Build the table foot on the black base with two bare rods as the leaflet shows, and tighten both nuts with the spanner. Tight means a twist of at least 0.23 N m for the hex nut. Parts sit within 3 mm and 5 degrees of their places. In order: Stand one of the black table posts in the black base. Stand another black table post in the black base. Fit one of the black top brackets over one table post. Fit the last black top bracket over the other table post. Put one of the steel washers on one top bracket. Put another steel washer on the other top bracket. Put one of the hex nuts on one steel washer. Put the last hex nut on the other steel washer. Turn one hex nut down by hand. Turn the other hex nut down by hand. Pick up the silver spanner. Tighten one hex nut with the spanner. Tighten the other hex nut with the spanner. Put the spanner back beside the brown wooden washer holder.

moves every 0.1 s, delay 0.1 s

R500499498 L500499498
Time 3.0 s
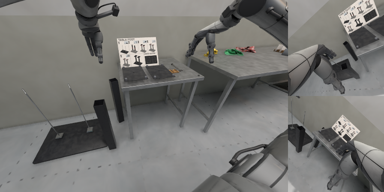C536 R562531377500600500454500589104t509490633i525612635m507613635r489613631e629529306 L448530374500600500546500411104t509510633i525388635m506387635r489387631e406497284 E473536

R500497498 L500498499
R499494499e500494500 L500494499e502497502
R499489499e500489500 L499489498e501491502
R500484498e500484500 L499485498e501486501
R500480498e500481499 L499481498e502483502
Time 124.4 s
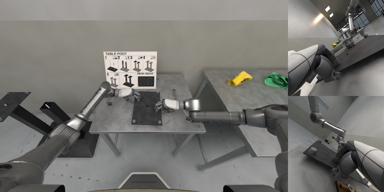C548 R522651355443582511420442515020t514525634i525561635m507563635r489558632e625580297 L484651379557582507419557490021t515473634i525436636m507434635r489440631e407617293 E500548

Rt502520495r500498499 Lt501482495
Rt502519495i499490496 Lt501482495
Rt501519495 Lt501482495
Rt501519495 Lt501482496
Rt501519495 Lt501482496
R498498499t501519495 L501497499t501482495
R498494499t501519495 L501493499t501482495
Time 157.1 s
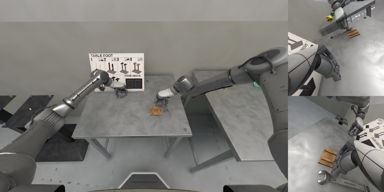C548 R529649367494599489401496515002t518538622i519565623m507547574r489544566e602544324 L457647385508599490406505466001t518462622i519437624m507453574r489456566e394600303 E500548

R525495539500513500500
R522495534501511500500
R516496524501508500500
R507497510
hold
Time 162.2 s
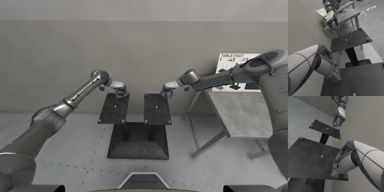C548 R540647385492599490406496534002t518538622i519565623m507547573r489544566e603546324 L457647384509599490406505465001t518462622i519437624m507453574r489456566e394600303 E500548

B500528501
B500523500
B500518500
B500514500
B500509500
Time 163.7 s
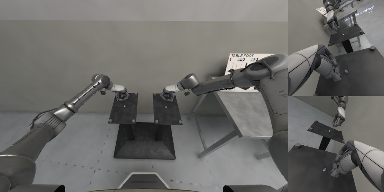C548 R541654380491599490406495535002t518538622i519565623m507547573r489544566e605550322 L458654380508599490406504466001t518462622i519437624m507453574r489456566e394603300 E500548

R502521490501501500500 L501521491
R501516494 L501516495
R500510497 L501510498
L500504499
hold
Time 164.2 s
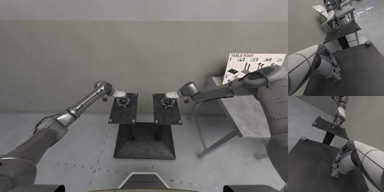C548 R542664376491599491407495536002t518538622i519565623m507547573r489544566e607558320 L459664377508599490406504466001t518462622i519437624m507453574r489456566e395608296 E500548

R500499499 L499499499
hold
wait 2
R499499499
L499498499
hold
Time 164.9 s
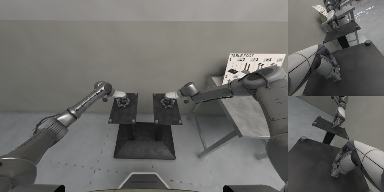C548 R541664376491599491407495536002t518538622i519565623m507547573r489544566e607558320 L458664377508599490406504466001t518462622i519437624m507453574r489456566e395608296 E500548

hold
hold
R500502499 L501502499
R500504499 L501505499
R500505499 L500506499
R501505499 L500505499
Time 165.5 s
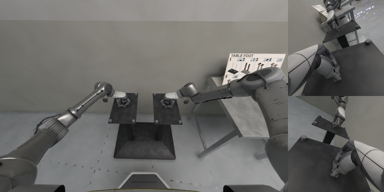C548 R541665376491599491407495536002t518538622i519565623m507547573r489544566e607559320 L459666377508599490406504466001t518462622i519437624m507453574r489456566e396608296 E500548

R501503499
L500500499
R500499499
hold
Rt500502500
R500500499t500499500i499500500m500500502r500500501 Lt500501500i500500499m500500501r500500501
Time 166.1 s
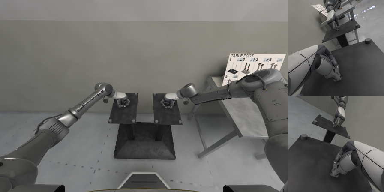C548 R542667376491599491407495536002t518538622i519566623m507547573r489544566e606561320 L459667377508599490406504466001t518462622i519437624m507453574r489456566e396608296 E500548

Rt499494500i499504500m500500505r500499503 L500500499t499505500i499494500m500500502r500501504
R500500499t498491500i499507500m500500505r500499505 L500501499t498509500i498491500m500499504r500501505
Rm500500505 Li499491500
R499498499t499495501 L500497499m500500502r500500502
R499493499 L500492499i500499500m500500502
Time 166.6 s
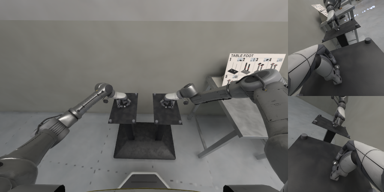C548 R542667376491599491407495536013t516530622i518572623m507546580r489543571e606561320 L459667377508599490406504466014t516470622i518428623m507452578r489457571e396609296 E500548

R500481499t500499500 L500481499m500501502
R502471500500501500500 L503471497
R507470503499506500500 L518471489500498500500
R513474507499512500500 L534477481500495500500
R516482509500515500500 L544484476500493500500
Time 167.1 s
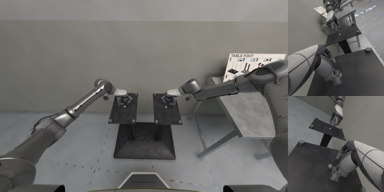C548 R544656377491599491409496542015t516529622i518573623m507546580r489543571e610552320 L464656374508599491407504464015t516471622i518427623m507453580r489457571e394607296 E500548

R517487510500516500500 L548489475500493500500
R518490511500516500500 L548492474500493500500
R517490511500516500500 L547492474500493499500
R517490510500516500500 L547492473500493499500
R517489510501517499500 L547492473500493500500
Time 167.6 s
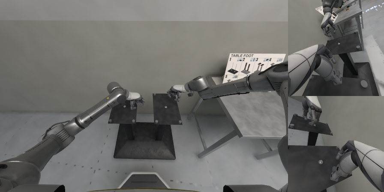C548 R553650383488599493426496567015t516529622i518573623m507546580r489543571e616547315 L489651361509599492413504452015t516471622i518427623m507453580r489457571e401615292 E500548

R517490510501517499500 L547491474500493500500
R517490510500516500500 L547492474500493499500
R516490510500516500500 L547492474500493500500
R516490510500516500500 L547492473501493500500
R517490510500516499500 L547491474501493500500e538508498
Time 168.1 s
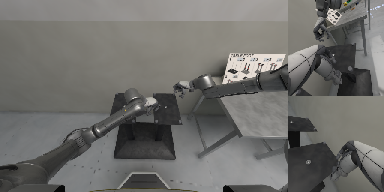C548 R562645390487599497450496587015t516529622i518573623m507546580r489543571e620543312 L515646348511599493420504440015t516471622i518427623m507453580r489457571e419624289 E500548

R516490510501516499500 L546491474500493500500e529498510
R514490509501514499500 L540493478500494500500e519489519
R511492507500511499500 L532495482500495500500e513488519
R505495504500507500500 L517496489500497499500e508492512
Le502497504
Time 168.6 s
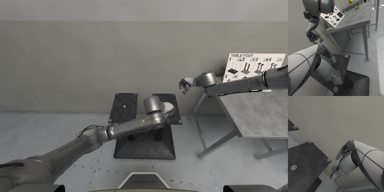C548 R570640395487599501473496596015t516529622i518573623m507546580r489543571e622540310 L537643337511599494428504431015t516471622i518427623m507453580r489457571e433623294 E500548

L499499499
hold
hold
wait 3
L498500499
hold
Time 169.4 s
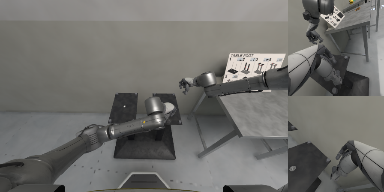C548 R570640395487599501474496597015t516529622i518573623m507546580r489543571e622540310 L537643336512599494428504431015t516471622i518427623m507453580r489457571e433622295 E500548

L499499499
hold
hold
B500497500
B500492500
B499487500
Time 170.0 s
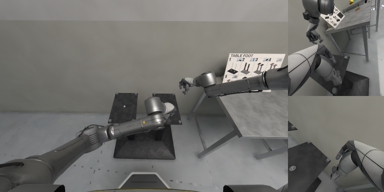C548 R570640395487599501474496597015t516529622i518573623m507546580r489543571e622540310 L537643336512599494428505431015t516471622i518427623m507453580r489457571e433622295 E500548

B499484500
B499480499
B499476499
B499472500
B499469500
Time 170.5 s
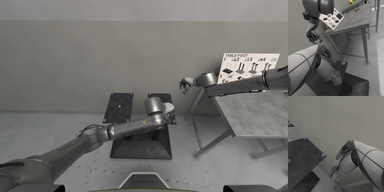C548 R570640395487599501474496597015t516529622i518573623m507546580r489543571e621540310 L537643336512599494428505431015t516471622i518427623m507453580r489457571e432622295 E500548

B498465499
B498461499
B498457499
B498454499
B498451499
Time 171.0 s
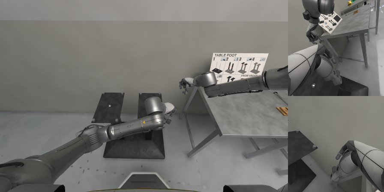C548 R570640395487599501474496597015t516529622i518573623m507546580r489543571e620540310 L537643336512599494428505431015t516471622i518427623m507453580r489457571e431622295 E500548

B498448499
B497445499
B497443499
B497440499
B497438498
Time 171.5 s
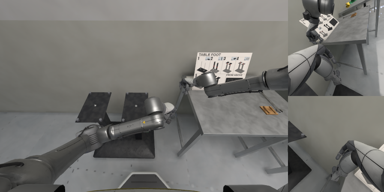C548 R570640395487599501474496597015t516529622i518573623m507546580r489543571e619540310 L537643336512599494428504431015t516471622i518427623m507453580r489457571e430622295 E500548

B497436498
B497435499
B497433499
B497431498
B497429498
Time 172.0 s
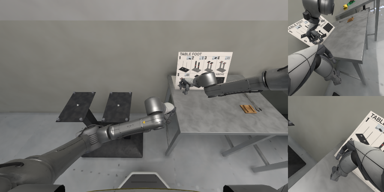C548 R570640395487599501474496597015t516529622i518573623m507546580r489543571e618540310 L537643336512599494428505431015t516471622i518427623m507453580r489457571e430622295 E500548

B496429499
B496428499
B497428498
L499499499 B497428498
B497429499
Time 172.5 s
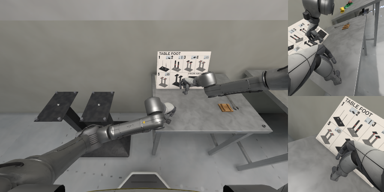C548 R570640395487599501474496597015t516529622i518573623m507546580r489543571e618540310 L537643337512599494428505431015t516471622i518427623m507453580r489457571e429622295 E500548

B497429499
B496429498
B496428498
B497429499
B497431499
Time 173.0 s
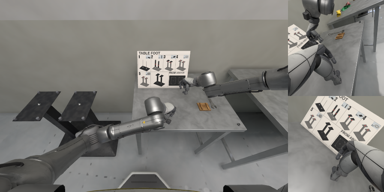C548 R570640395487599501474496597015t516529622i518573623m507546580r489543571e618540310 L537643336512599494428505431015t516471622i518427623m507453580r489457571e429622295 E500548

B497433498
B497435498
B497437499
B497438499
B497441499
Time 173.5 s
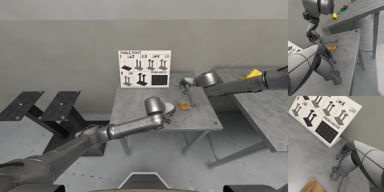C548 R570640395487599501474496597015t516529622i518573623m507546580r489543571e619540310 L537643336512599494428504431015t516471622i518427623m507453580r489457571e430622295 E500548

B497443499
B498446499
B498449499
B498452499
B498455499
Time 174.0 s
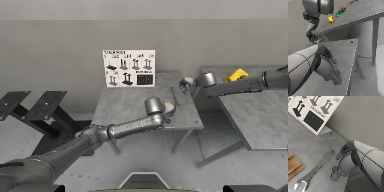C548 R570640395487599501474496597015t516529622i518573623m507546580r489543571e619540310 L537643336512599494428504431015t516471622i518427623m507453580r489457571e430622295 E500548

B498458499
B498461499
B498465499
B498469499
B499473500
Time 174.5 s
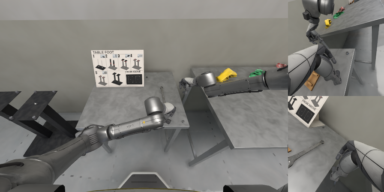C548 R570640395487599501474496597015t516529622i518573623m507546580r489543571e620540310 L537643336511599494428504431015t516471622i518427623m507453580r489457571e431622295 E500548

B499477500
B499481499
B499485499
B500489500
B500493500
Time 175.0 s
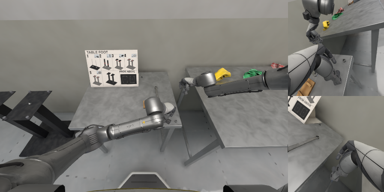C548 R570640395487599501474496597015t516529622i518573623m507546580r489543571e621540310 L537643336511599494428504431015t516471622i518427623m507453580r489457571e432622295 E500548

hold
hold
hold
L514507503t500499500i500501500
L528516506t500497500i500503499m500500498r500500498
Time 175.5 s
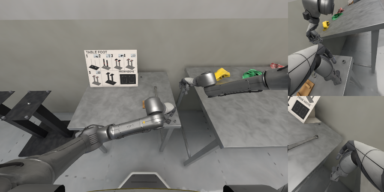C548 R570640395487599501474496597015t516529622i518573623m507546580r489543571e622540310 L538644337512599494428505431015t516471622i518427623m507453580r489457571e433622295 E500548

L528521506t500499500i500501500m499500500r500500499
L520521505m500500501r500500501
L510512503r500500501
L502503500
L499500499
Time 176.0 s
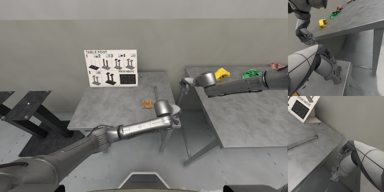C548 R570640395487599501474496597015t516529622i518573623m507546580r489543571e622540310 L549653340511599494428504431013t516470622i518429623m507453580r489457571e443623295 E500548

hold
hold
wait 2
L500499499
hold
hold
